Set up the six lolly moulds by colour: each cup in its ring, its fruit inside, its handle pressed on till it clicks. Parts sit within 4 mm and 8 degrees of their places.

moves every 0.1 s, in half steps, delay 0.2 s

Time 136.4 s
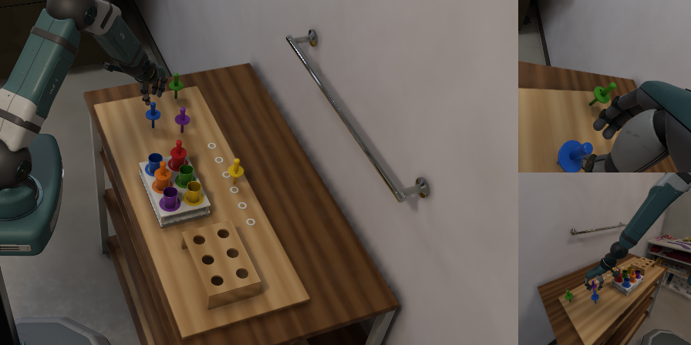C546 R461842640500600500544500590030t515524624i524570625m507570625e428720563

R502542501501498498500
R501552503i500495500m500495500
R500550500500500500500t500503500i500494500m500495500
R501538498t499503500i500495500m500495500
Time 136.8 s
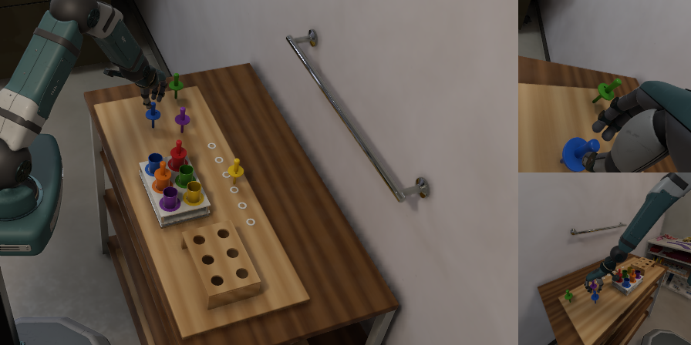C546 R461848640500600500543500590024t516527624i524566625m507566625e429723565

R500524500t499503500i500494500m500495500
R500512500t500504500i500494500m500495500
Rt500504500i500494500m500495500
Rt500504500i499494500m500495500
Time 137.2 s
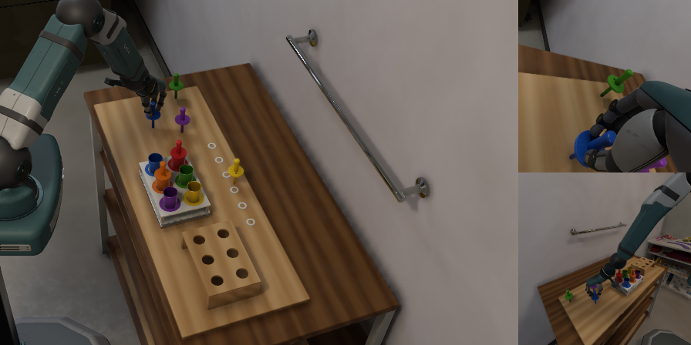C546 R461855640500600500544500590015t515530624i524560626m507561625e431729568

Rt500504500i499494500m500495500
Rt500501500i500497500m500499500
R499498497t500505499i499498499m500499499
R502480486500502500500t501506498
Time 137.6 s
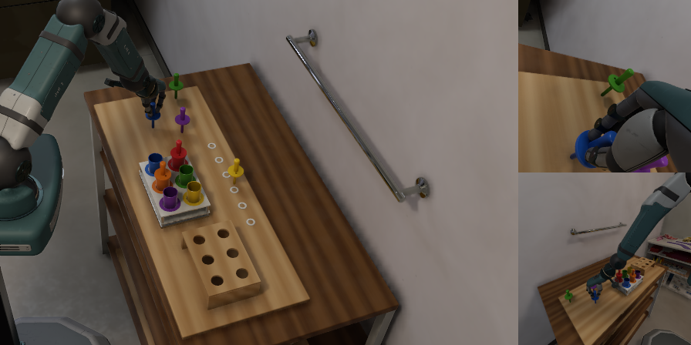C546 R461855640500600500544500590007t515533625i524554626m507556626e431729569

R504460471t501508498i499496499m500496499
R506446448500506500500
R507442426500508500500t500506499
R510444416500510500500i499495498m499496498
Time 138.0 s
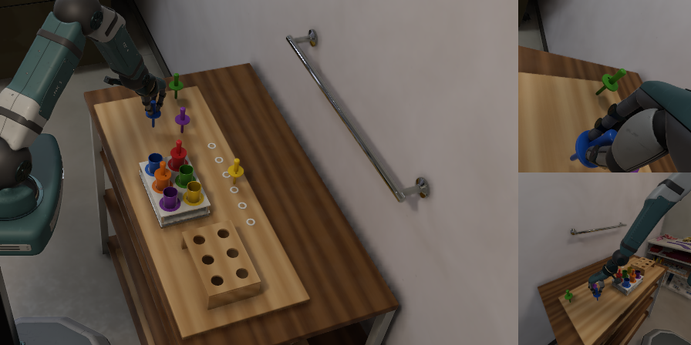C546 R462850636500600500545500589006t515534624i524554626m507556626e430725566

R511450413500512500500
R513454409499512502500
R513456409497512501500
R514458407498514499500i499498499
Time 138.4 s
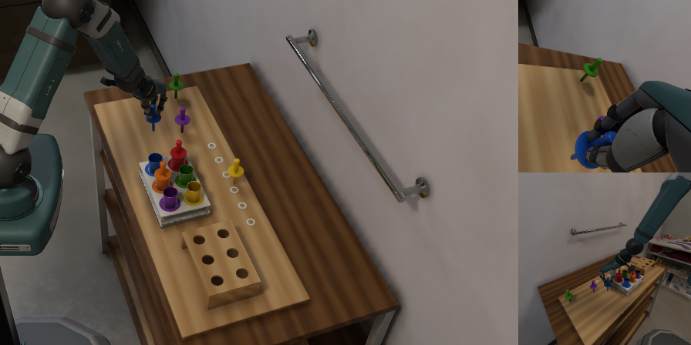C546 R463839619500600501552499586005t515533625i524553626m506555625e428712554

R514462407500514500500
R514468407500516500500
R514478412497516501500
R510498430497512501500
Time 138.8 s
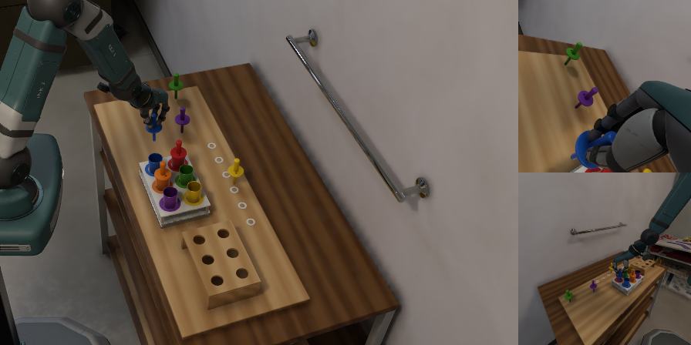C546 R466830600500600501560499580006t515534625i524553626m506555625e426702540

R507514451498508499500
R505516474
hold
hold
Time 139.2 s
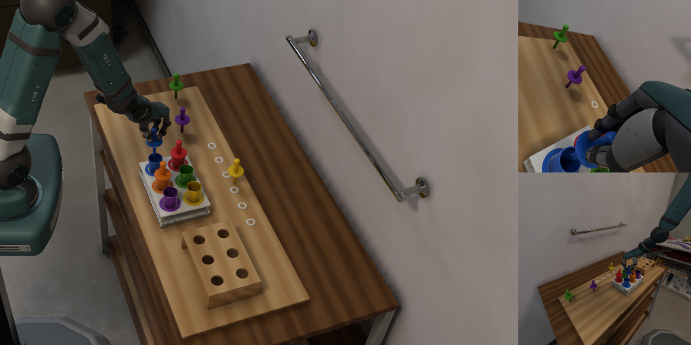C546 R467830587500600501566499575006t515534625i524553626m506555625e425699533

hold
hold
R504522502
R505544504
R504556506
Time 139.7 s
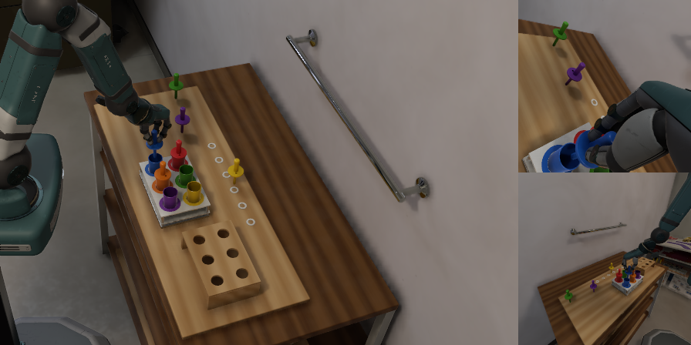C546 R468831586500600500566500575006t515534625i524553626m506555625e425699533

R503552503
R500542500
R498530499
R500524500
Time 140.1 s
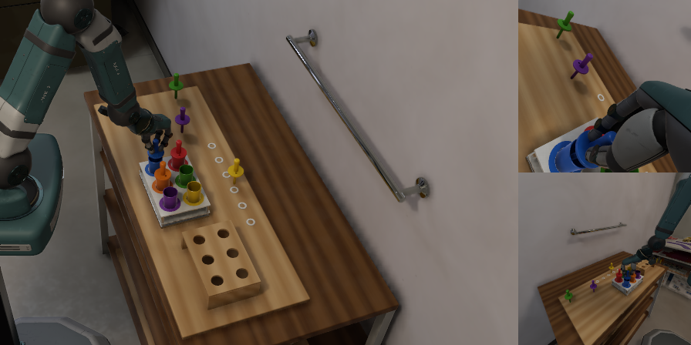C546 R468841587500600500566500575006t515534625i524553626m506555625e432705540

R499522497
R499524497
R501532498
hold
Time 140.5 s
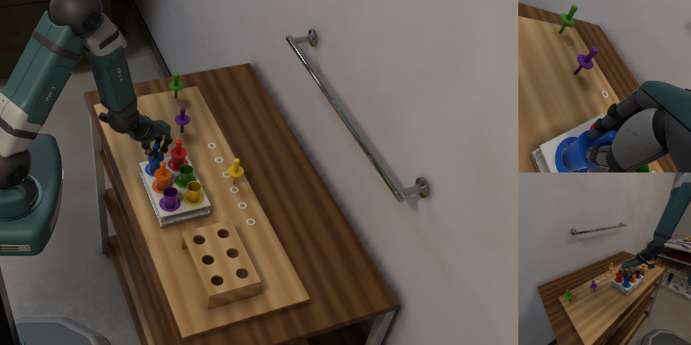C546 R468845587501600500566499575005t515534625i524553626m506555625e435708544

R501530498
R501520498
R501512498
R499510497500500500500
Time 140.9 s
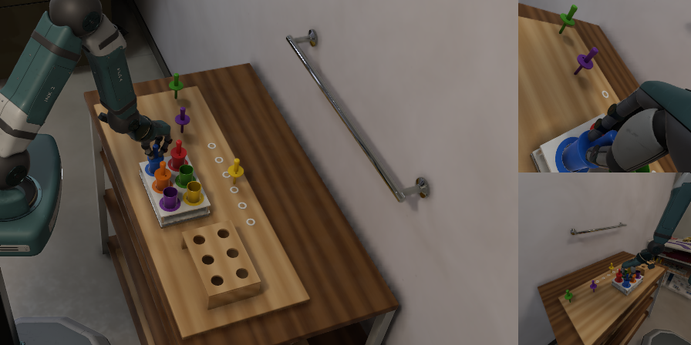C546 R468845587500600500566499575005t515534624i524553626m506555625e435708544

hold
Ri499496499
R501510498
Rt501505499i500497499m500498499
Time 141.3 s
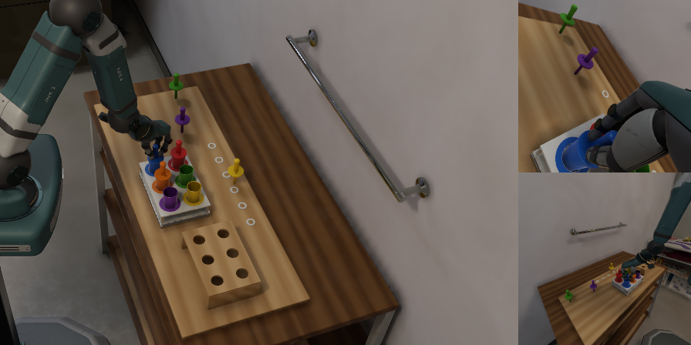C546 R468845587500600500567500575005t515534625i524553626m506555625e435708543

R501508498t500502500i500499500m500499500
R501506498t500499500i500502500m500501500
Rt500497500i500504500m500503500
R498506499t500494500i500506500m500505500
Rt500486500i500514500m500514500
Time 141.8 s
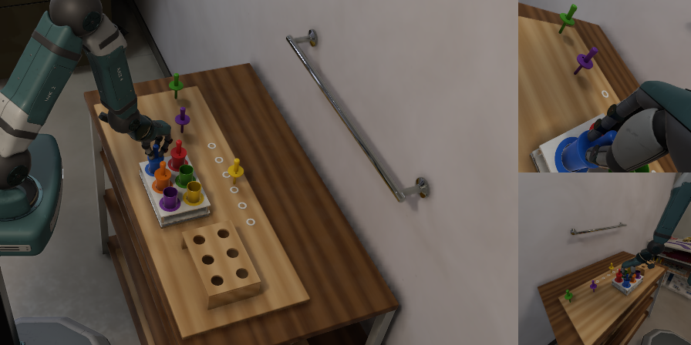C546 R468845587500600500567500575006t515533625i524553626m506556625e435708543

R500500500t500485500i500517500m500513500
R501478503t500486500i500518499m500509500
R502450510t500498500i499512499
R503434532500494500500t500504500i500501500
